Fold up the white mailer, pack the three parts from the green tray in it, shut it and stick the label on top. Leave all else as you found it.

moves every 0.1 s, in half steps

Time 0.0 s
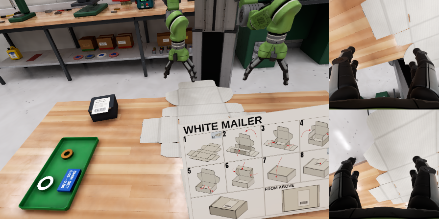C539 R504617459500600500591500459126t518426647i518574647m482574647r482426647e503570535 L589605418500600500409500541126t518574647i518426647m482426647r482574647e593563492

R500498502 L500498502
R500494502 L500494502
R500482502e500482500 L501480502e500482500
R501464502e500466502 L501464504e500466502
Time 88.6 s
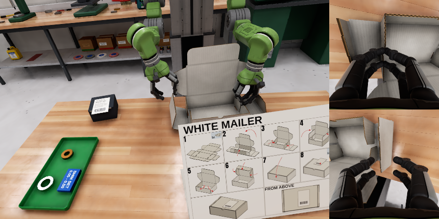C539 R486611416530595502405530493041t518471647i518528646m482530647r482470647e477567490 L568628413486599497401486494000t518506645i518496645m482493646r482503646e577567492

R406514495500500490500m500499500r500501500
R435510498501500494500m500499500r500501500
R473504499500500498500m500499500r500501500
Ri500499500r500501500
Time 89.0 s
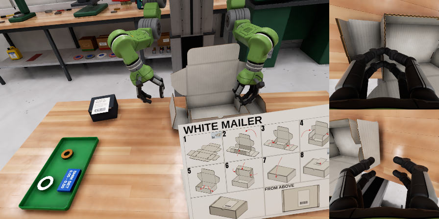C539 R474613415535594502406535493041t518472647i518529646m482529647r482471647e472565487 L567628413486599497401486494000t518506645i518496645m482493646r482503646e577567492

Rt500501500m500499500r500501500
Rm500499500r500501500
hold
hold
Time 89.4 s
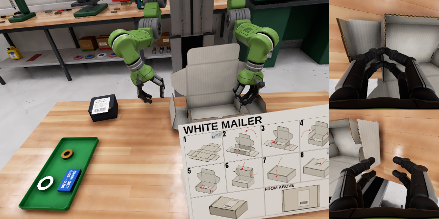C539 R475613415534594502406534493039t518472647i518528646m482528647r482472647e472565487 L568628413486599497401486494000t518506645i518496645m482493646r482503646e577567492

hold
hold
R504534501
R506570501
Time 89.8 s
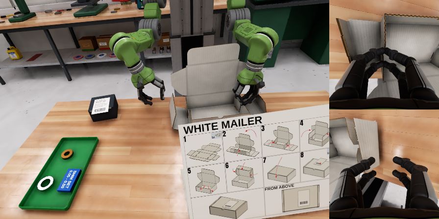C539 R475616415534594502406534493039t518472647i518528646m482528647r482472647e473566487 L568628413486599497401486494000t518506645i518496645m482493646r482503645e577567492

R505586503500502502500
R505586503
R505586503500502502500
R507578504
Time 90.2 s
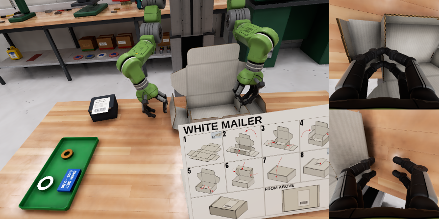C539 R476636415533594503406533495039t518472647i518528646m482528647r482472647e473571488 L568628413486599497401486494000t518506645i518496645m482493646r482503645e577567492

R516550502
R524516502499500498500
R522490501498500491500
R522478503500500485500
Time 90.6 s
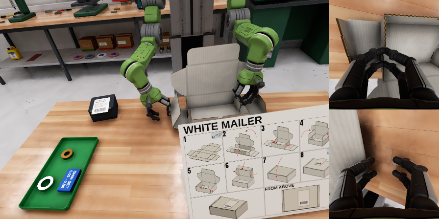C539 R480640416536593502407536494039t518472647i518528646m482528647r482473646e474572489 L568628413486599497401486494000t518506645i518496645m482493646r482503645e577567492

R524472504500500484500
R528468503502500484500 L503514505
R532468502500500490500
R538470503500500494500r500498500
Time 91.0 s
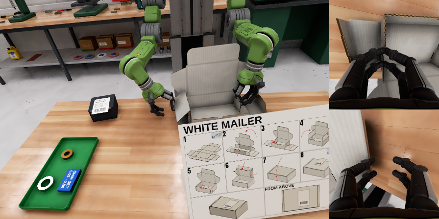C539 R486633416546589502411546495039t519473647i518528646m482528647r482473646e474572489 L568628413486599497401486494000t518506645i518496645m482493646r482503645e577567492

R544472505t500499500
R545476503r500497501
R541484502
R532488502
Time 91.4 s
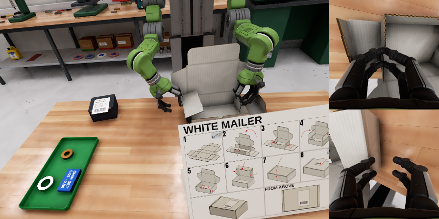C539 R495628417546589503412546494039t518473646i518528646m482528647r482473647e476572491 L568628413486599497401486494000t518506645i518496645m482493646r482503645e577567492

R520494501
hold
hold
hold
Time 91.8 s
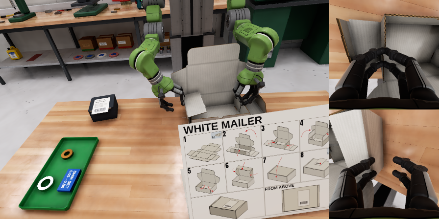C539 R496628417547588503412547494039t518472646i518528646m482528647r482472647e476572491 L568628413486599497401486494000t518506645i518496645m482493646r482503645e577567492

R508492502
R516486502
R522486503
R526490502r500499500
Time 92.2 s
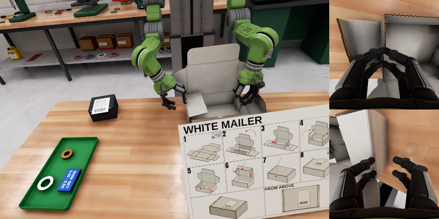C539 R500625417547588502412547494039t518472646i518528646m482528647r482472647e477572492 L568628413486599497401486494000t518506645i518496645m482493646r482503645e577567492

R534492502
R543496502
R545498503
R542500504
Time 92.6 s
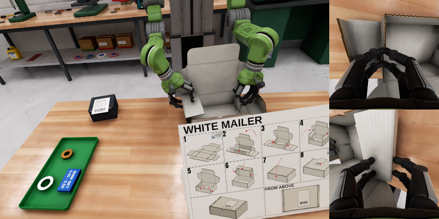C539 R508625417546589503412546494040t518472646i518528646m482528647r482471647e479572493 L568628413486599497401486494000t518506645i518496645m482493646r482503645e577567492

R529514501500502506500r500501500
R514530501501502513500
R506524501500500510500
R502510500
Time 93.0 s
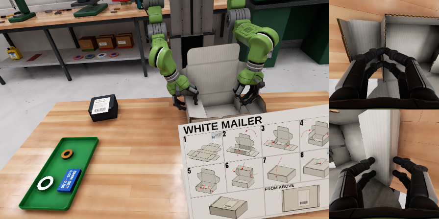C539 R511629418541591503409541495040t518472646i518528646m482528647r482472647e480574493 L568628413486599497401486494000t518506645i518496645m482493646r482502645e577567492

Rm500499500
hold
R501504502500500502500
R504518501500500510500r500501499
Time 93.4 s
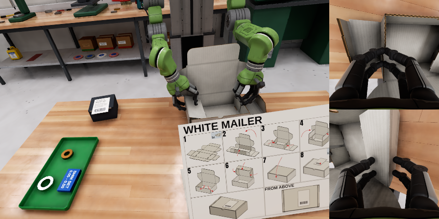C539 R511630418540592502408540495040t518472646i518528646m482528647r482472647e480574493 L568628413486599497401486494000t518506645i518496645m482493646r482502645e577567492

R506532501500500518500
R508542500499500522500
R506544501497500520500i500498500
R502528500499500512500t500505499i500493499m500493499r500507499
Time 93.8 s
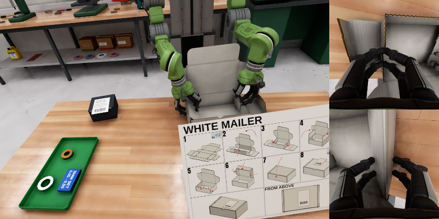C539 R511638418526596502404526495039t518472646i518527646m482527647r482472646e482574492 L568628413486599497401486494000t518506645i518496645m482493646r482502645e577567492

R498510500499500506500t500506499i500492498m500491498r500509499
R496504499t500507498i500491497m500490497r500510498
R496504501t500507498i500490497m500490497r500510497
R494504500t500508498i500490498m500490498r500511497
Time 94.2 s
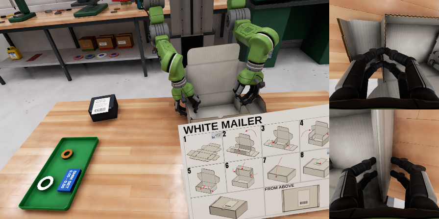C539 R511639418525597501403525494028t518476646i518521645m482521645r482477645e482574493 L568628413486599497401486494000t518506645i518496645m482493646r482502645e577567492

Rt500508498i500491498m500490498r500512497
R496504501t500509498i500491498m500491498r500514496
R494504500t500509497m500491497r500515495
R494504500t500509497i500491497m500490497r500515495
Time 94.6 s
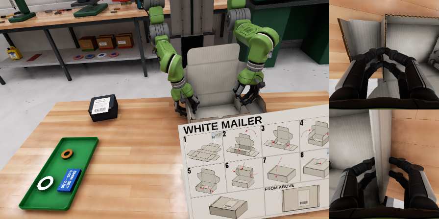C539 R510640418525597501403525494023t518478646i518517644m482517644r482478645e482574493 L568628413486599497401486494000t518506645i518496645m482493646r482502645e577567492

R496504499t500510496i500491497r500517494
Rt500511496i500491497m500491497r500518493
Rt500511496i500491497m500490497r500518493
Rt500511496i500490497m500490497r500519493
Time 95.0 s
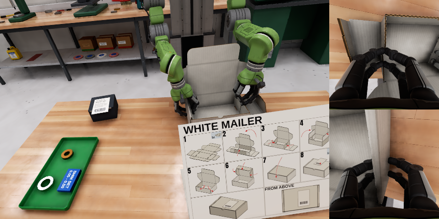C539 R509640418524597501403524495018t518481645i518515643m482515643r482481645e482575493 L568628413486599497401486494000t518506645i518496645m482493646r482502645e577567492

Rt500511496i500489497m500489497r500519492
Rt500512495i500488496m500488496r500520491
Rt500512495i500487496m500487496r500521491
Rt500512495i500487495m500486495r500521490
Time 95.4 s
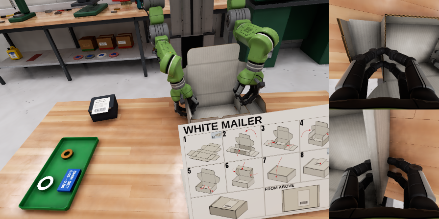C539 R509641418524597501403524495014t518483645i518513643m482514643r482483645e482575493 L568628413486599497401486494000t518506645i518496645m482493646r482502645e577567492

Rt500513494i500486494m500485494r500522489
Rt500513494i500485494m500485494r500523488
Rt500514494i500485494m500484494r500524488
Rt500514493i500484494m500483493r500524487
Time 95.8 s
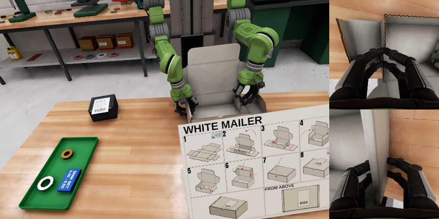C539 R509640418524597501403524495012t518484644i518512642m482513643r482485644e482575493 L568628413486599497401486494000t518506645i518496645m482493646r482502645e577567492

Rt500514493i500483493m500482493r500525487
Rt500514493i500482493m500481492r500525486
Rt500515492i500482492r500526485
Rt500515492i500481492m500481491r500526484
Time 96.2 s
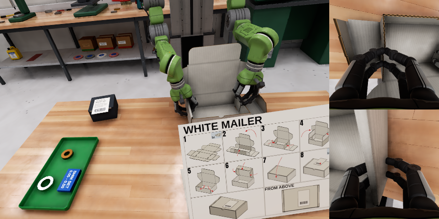C539 R509640417524597501403524495006t518487643i518509641m482510641r482488643e482575493 L568628413486599497401486494000t518506645i518496645m482493646r482502645e577567492

Ri500484493m500483492
R506504501t500510495i500489496m500488496r500519489 Li500508498m500510497r500492498
R506506501t500507497i500494499m500493499r500515492 L503512505i500507498m500509497
Rt500504498i500497500m500496500r500513493 L503504505t500503500i500499500m500501499r500501500
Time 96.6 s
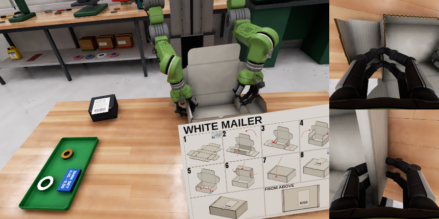C539 R509641417524597501403524495006t518487643i518510642m482510642r482488643e482575493 L568628413486599497401486494000t518506646i518496646m482493647r482502646e577567492

R506500501t500503498i500498500m500497500r500511494 L503492505t500502500i500498500r500503500
Rt500502498i500499500m500498500r500510494 L500464502502496499500t500509501i500489501m500492500r500513501
Ri500501501m500499500r500509495 L497440495502490499500t500514501i500483501m500486500r500518501
Rt500502499m500500501r500508496 L495448488504480499500t500518501i500479501m500481501r500521501
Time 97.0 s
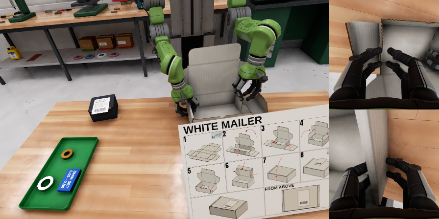C539 R510641417524597501403524494009t518486643i518511642m482511642r482487643e482575493 L568620412487599498402487489016t518517647i518485646m482484646r482515647e577565491

Ri500501501 L492470484506472500500t500518500i500479500m500480500r500521500
Rm500500501r500507496 L491484477507468498500t500514500i500484500m500484500r500516500
Rt500501499 L492492475509466498500
L492496473509464498500
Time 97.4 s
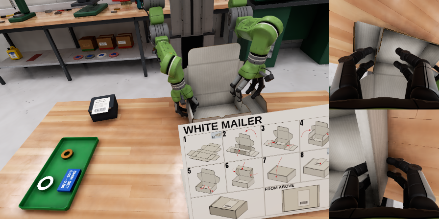C539 R510641417525597501403525494011t518486643i518512643m482513643r482487643e482575493 L566617407488599501407489465051t518534647i518467647m482466647r482533647e577563485

Rt500501500m500498500r500506497 L490496475507464498500
Ri500500501 L491494477507464498500
L491494477506464500500
L491496477506464500500
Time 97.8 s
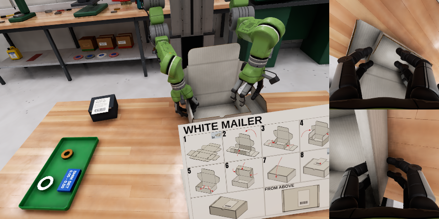C539 R510641417525597501403525494011t518486643i518513644m482513644r482487643e482575493 L564616402489599503418492443052t518534647i518466647m482465647r482534647e576562477

Rt500507499i500493499m500492499r500511496 L491496477509464498500
L492494475509466498500
L492494475507466498500
Rt500504498i500494498m500493498r500510496 L491494477507464498500
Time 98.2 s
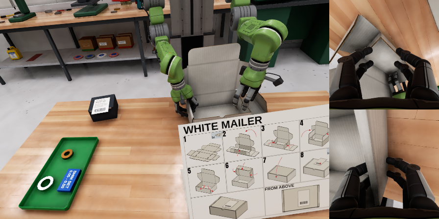C539 R510641417525597501403525494007t518488644i518511644m482512644r482489643e482575493 L562615396489599507438499422052t518534647i518466647m482465647r482534647e575560470

L491494477506464500500
L491496477506464500500
L492496475507464498500
L492494475509464498500
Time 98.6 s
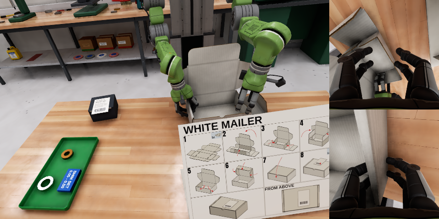C539 R510641417525597501403525494007t518488644i518511644m482512644r482489643e482575493 L561615392488599509458503409052t518534647i518466647m482465647r482534647e574557463

L491494477509464498500
L491494477507464498500
L491494477507466498500
L489494479507468498500
